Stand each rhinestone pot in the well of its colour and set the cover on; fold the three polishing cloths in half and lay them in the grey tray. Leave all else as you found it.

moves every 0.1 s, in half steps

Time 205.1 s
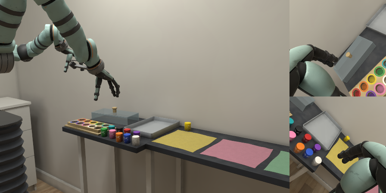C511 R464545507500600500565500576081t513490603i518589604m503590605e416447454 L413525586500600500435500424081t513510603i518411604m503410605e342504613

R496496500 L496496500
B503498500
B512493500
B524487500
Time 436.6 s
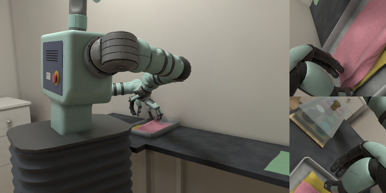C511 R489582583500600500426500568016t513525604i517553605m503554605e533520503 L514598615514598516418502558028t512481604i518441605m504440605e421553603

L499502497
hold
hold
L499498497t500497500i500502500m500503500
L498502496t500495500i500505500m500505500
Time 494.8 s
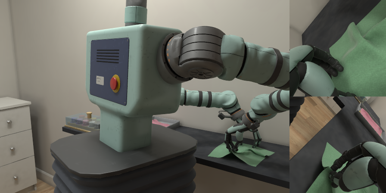C511 R585597495500600500426500567000t515541601i518551604m504532602e609521416 L610603525501600499421501561041t513491605i518438605m503437605e521547538

Li500506500m500505500
Li500506500m500505500
Lt500496500i500506500m500505500
Lt500494500i500506500m500505500
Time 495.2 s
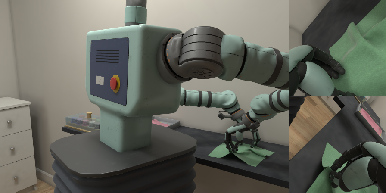C511 R585597495500600500426500567000t515541601i518551604m504532602e609521416 L610603525501600499421501561034t512491605i518445606m503443605e521547538

Li500506500m500505500
Lt500493500i500506500m500506500
Lt500492500i500507500m500506500
Lt500492499i500507499m500506499
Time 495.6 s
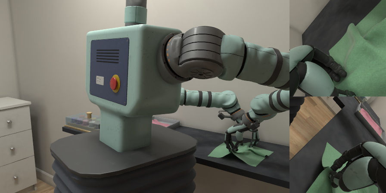C511 R585597495500600500426500567000t515541601i518551604m504532602e609521416 L610603525501600499421501561024t512487605i518451606m503449606e521547538

Lt500491500i500508499m500506500
Lt500492500i500508499m500505500
Lt500492500i500506499m500505500
Lt500495499i500504499m500506500
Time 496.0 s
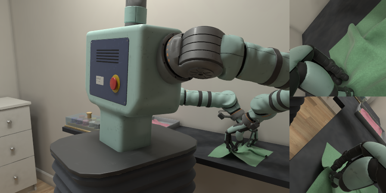C511 R585597495500600500426500567000t515541601i518551604m504532602e609521416 L610603525501600499421501561011t512481606i518459605m503456606e521547538

L498500499m500506500
Lt500491498i499502499m500501499
Lt501484497i499506497m501501498
Lt502480494i498510495m501503497
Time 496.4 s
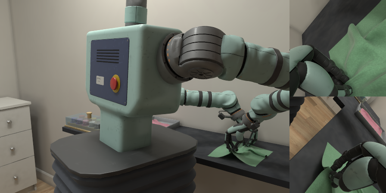C511 R585597495500600500426500567000t515541601i518551604m504532602e609521416 L610603525501600499421501561001t512475604i518463603m503460605e521547538

R497496501 Lt502479493i498510495m501504497
Lm500504498
hold
L498500499m500504498
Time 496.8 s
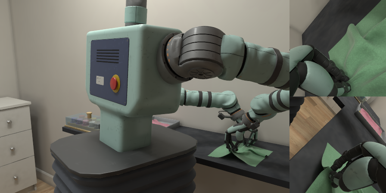C511 R585597495500600500426500567000t515541601i518551604m504532602e609521416 L610604525501600499421501561000t513473604i518463604m504461604e521547538

Lt502480493m500505498
hold
hold
L496498500
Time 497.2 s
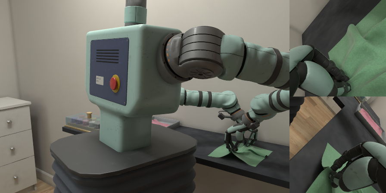C511 R585597495500600500426500567000t515541601i518551604m504532602e609521416 L610604525501600499421501561000t513473604i518463604m503462604e521547537

hold
Lt502480493
hold
L498500499
hold
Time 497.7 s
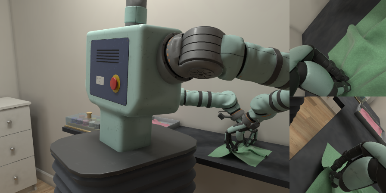C511 R585597495500600500426500567000t515541601i518551604m504532602e609521416 L610604525501600499421501561000t513473604i518463604m503462604e521547538

hold
L498498499
hold
Lm501505498
hold
hold
L497500498t502479493
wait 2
Lt502479492
L498500499
hold
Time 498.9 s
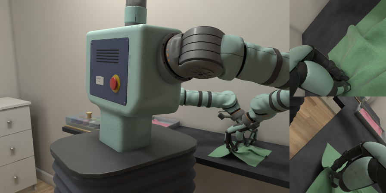C511 R585597495500600500426500567000t515541601i518551604m504532602e609521416 L610603525501600499421501561000t513472605i518463604m503463604e521547538

hold
R498494499t499502499i499494498 L498494499
R498492499t500503498i499493498 L498488499t502480493
R498488499 L497480501t502481493
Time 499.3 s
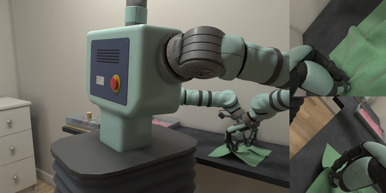C511 R585596495500600500426500567000t514540601i518550604m504532602e609521416 L610602525501600499421501561000t513472605i518462604m503463604e521547538

R498486499 L496474500i498510495
R496482500 L496466500
R496478500 L496462500501500498500
R497474501 L497460501
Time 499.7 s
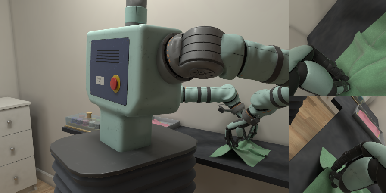C511 R585592495500600500426500567000t514540601i518550604m504532602e610519415 L610595525501600500421501561000t512471604i517462604m503463604e520546541

R497470501 L497460501t502482494
R496466500 L496460502501498498500
R495462501 L496462502
R494462503e504474505 L494462503502498497500
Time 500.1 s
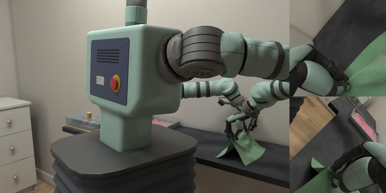C511 R585586495500600500426500567000t514540601i518550604m504532602e611514414 L610588525502600500420502560000t512471605i517462604m503463604e519544544

R493464505 L493460505505496496500
R493464505 L493462505505496496500
R494466503 L493462505506496494500
R492468502 L492464502507496495500
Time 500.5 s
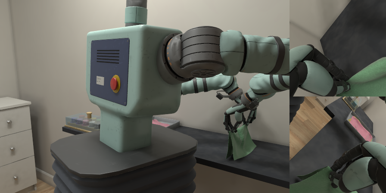C511 R584578496500600500426500567000t514540601i518550604m504532602e611509415 L609579527506600505418502557000t512471605i517462604m503463604e517544548

R491472504 L494466503506496497500
R494474503 L494468503504498498500
R494476503 L494472503504498498500
R494480503 L494478503504498498500
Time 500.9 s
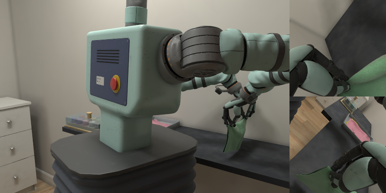C511 R582573497500600500426500567000t514540601i518550604m504532602e611506415 L608573528508599509417502556000t512471605i517462604m503463604e516542551

R496484502 L495482501502498497500
R497486501 L496484502
R496490500 L496488502501498498500
hold
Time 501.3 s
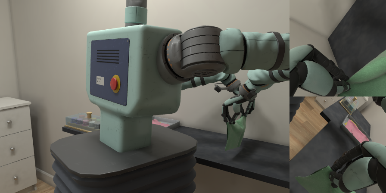C511 R582571497500600500426500567000t514540601i518550604m504532602e611504415 L608571528510599510416502555000t512471605i517462604m503463604e515541552

L497496498
hold
hold
R498496499
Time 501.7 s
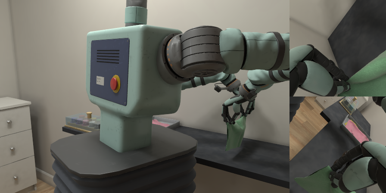C511 R582571497500600500426500567000t514540600i518550604m504532602e611504415 L608571528510599510416502555000t512471605i517462604m503463604e515541552

hold
hold
hold
hold
hold
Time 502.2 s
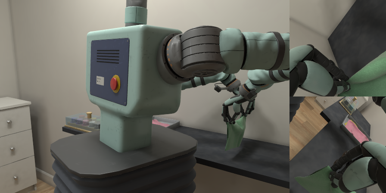C511 R582571497500600500426500567000t514540600i518550604m504532602e611504415 L608571528510599510416502555000t512471605i517462604m503463604e515541552

hold
hold
hold
hold
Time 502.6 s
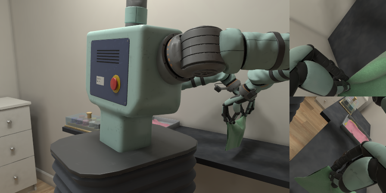C511 R582571497500600500426500567000t515540600i518550604m504532602e611504415 L608571528510599510416502555000t512471605i517462604m503463604e515541552

hold
hold
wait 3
B498506500
B495517500
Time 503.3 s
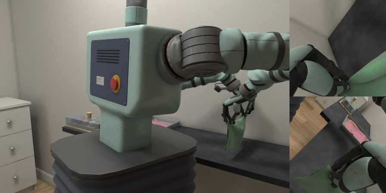C511 R582571497500600500426500567000t515540600i518550604m504532602e611504416 L607571528509599511416502555000t512471605i517462604m503463604e514541553

B492529500
B489539501
B486548501
B484555501
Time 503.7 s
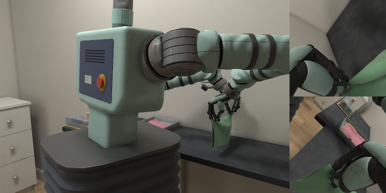C511 R568571509500600500426500567000t515540600i518550604m504532602e597504427 L593571540510599510416502555000t512471605i517462604m503463604e500541564

B483559501
B482560501
B483559501
B484555501
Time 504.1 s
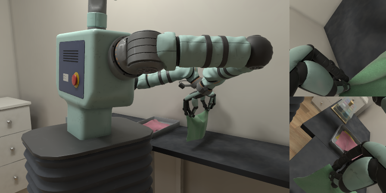C511 R546570526500600500426500567000t515540600i518550604m504532602e576504444 L571571557510599510416502554000t512471605i517462604m503463604e479541581

B485549501
B488541500
B491532500
B494520501
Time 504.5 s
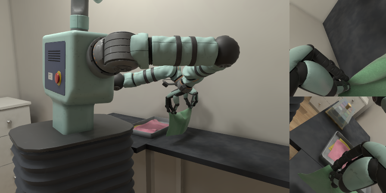C511 R530570539501600500426501567000t515540600i518550604m504532602e561504456 L556571570510599510416503554000t512471605i517462604m503463604e464541593

L506498494502500501500
hold
L504498493
hold
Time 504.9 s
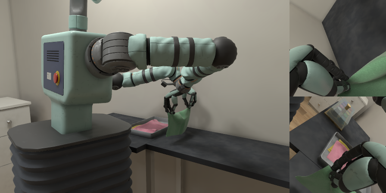C511 R530571539500600500426500567000t515540600i518550604m504532602e559504457 L555571570509599511416502554000t512471605i517462604m503463604e462541594

hold
hold
hold
hold
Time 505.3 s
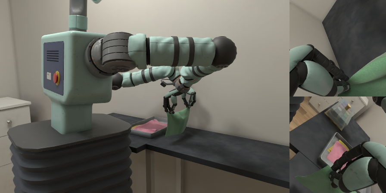C511 R529570540500600500425500567000t515540600i518550604m504532602e559504457 L554571571510599511416502554000t512471605i517462604m503463604e462541594

hold
hold
hold
hold
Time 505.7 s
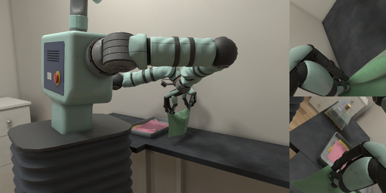C511 R530571539500600500426500567000t515540600i518550604m504532602e559504457 L555571570509599511416502554000t512471605i517462604m503463604e462541594

hold
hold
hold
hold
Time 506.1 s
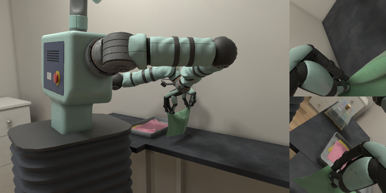C511 R530571539500600500426500567000t515540600i518550604m504532602e559504457 L555571571509599511416502554000t512471605i517462604m503463604e462541594

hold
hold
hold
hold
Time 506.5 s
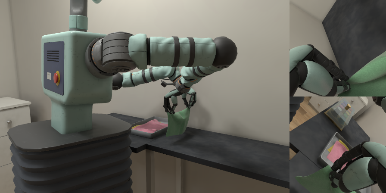C511 R530571539500600500426500567000t515540600i518550604m504532602e559504457 L555571571509599511416502554000t512471605i517462604m503463604e462541594

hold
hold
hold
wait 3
R498500503 L497500505501500498500
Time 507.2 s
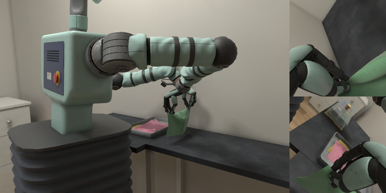C511 R530571539500600500426500567000t515540600i518550604m504532602e559504457 L555571571510599511416502554000t512471605i517462604m503463604e462541594

R497502510 L497502510504502498500
R496504514 L495504516505502496500
R496508519 L494508522507502495500
R496512526 L495510527509502493500
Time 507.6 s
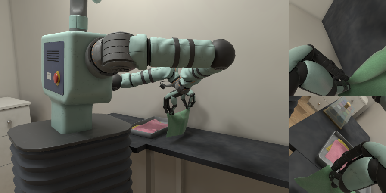C511 R529572542500600500426500567000t515540600i518550604m504532602e559506461 L555573574512598514417502555000t512471605i517461604m503463604e460542595

R494512529 L495512532510504492500
R493512531 L492512533511504493500
R491514532500502500500 L487512530510502494500
R486512529 L483510529507502495500
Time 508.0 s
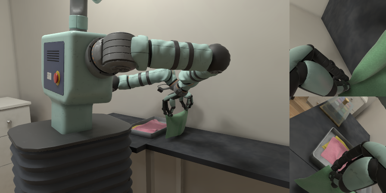C511 R528576550500600499426500567000t515540600i518550604m504532602e558509468 L553576582518596522418502558000t512471605i517461604m503463604e456544597

R479510527 L480510530505502496500
R476510525 L476510525
R474508524 L472508523501500498500
R472508523 L471508522
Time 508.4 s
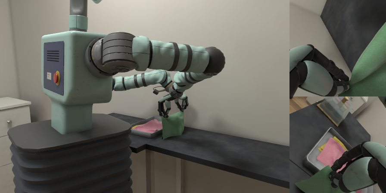C511 R524579555500600499426500567000t515540600i518550604m504532602e556512474 L549579588520595523419503558000t512471605i517461604m503463604e450546600

R471508522 L471508522
R469506521e489502531 L471508522
R471506522 L471508522
R472508521 L472508523
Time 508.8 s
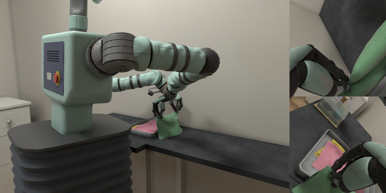C511 R517582561500600499426500567000t515540600i518550604m504532602e553513481 L542581594520595523419503558000t512471605i517461604m503463604e444548603

R471506522 L471506522
R471508522 L471506522
R472508521 L472508521
R472508521 L472508521
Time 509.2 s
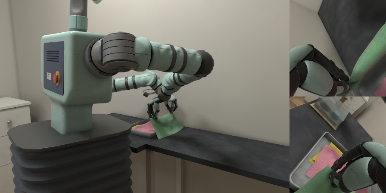C511 R511584567500600499426500567000t515540600i518550604m504532602e550514487 L536584599520595523419503558000t512471605i517461604m503463604e437548605

R472508521 L472508521
R470510520 L472510523499500502500
R472510521 L473510522498500503500
R474510520 L473512522497500505500
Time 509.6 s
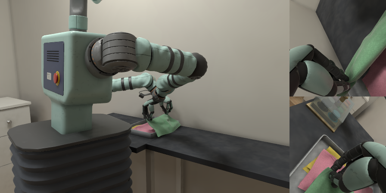C511 R505586571500600499426500567000t515540600i518550604m504532602e546517493 L530586604519596522419503558000t512471605i517461604m503463604e432549607

R473512519 L474512520495500504500
R473514519e478510526 L474514520493500505500
R474514517 L474514520493500508500
R476514516 L478514517494500506500
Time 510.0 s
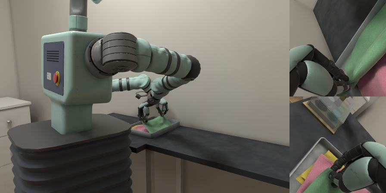C511 R499591577500600499426500567000t515540600i518550604m504532602e541519499 L524591609515597517419502558000t512471605i517461604m503463604e428548608

R480516514 L479516516
R481516512 L481516512499500502500
R482516510 L482514510
R486512508 L486512508
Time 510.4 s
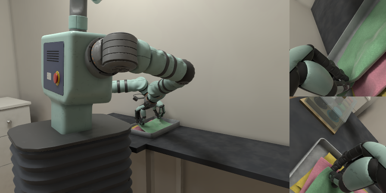C511 R495594580500600499426500567000t515540600i518550604m504532602e537523502 L520594612514598516419502558000t512471605i517461604m503463604e425549608

R489510507 L489510507
R490508506 L490508506
R492506502 L493506505
R495504501 L495504501
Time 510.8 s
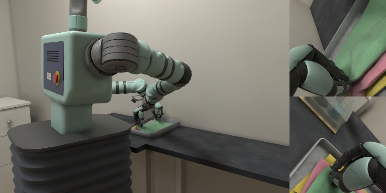C511 R493597581500600499426500567000t515540600i518550604m504532602e534525504 L518597614514598516419502558000t512471605i517461604m503463604e424550608

R496502500 L496502500
R497500498
hold
R499496497
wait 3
L500496496
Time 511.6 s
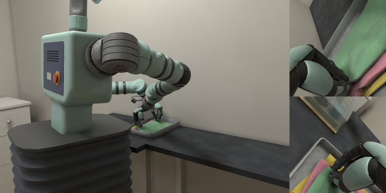C511 R493598582500600500426500567000t515540600i518550604m504532602e533526504 L518598614514598516419502558000t512471605i517461604m503463604e423550607

R500496496
L500496496
hold
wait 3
R497496498 L496494500
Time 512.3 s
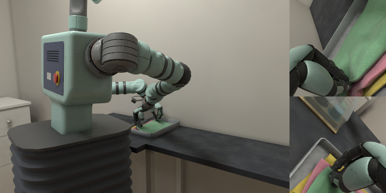C511 R493598582500600500426500567000t515540600i518550604m504532602e534526504 L518598614514598516419502558000t512471605i517461604m503463604e424550607

L492492502
R496494500 L491490504
R492494502503500499500 L491492504
R492494502 L491494504
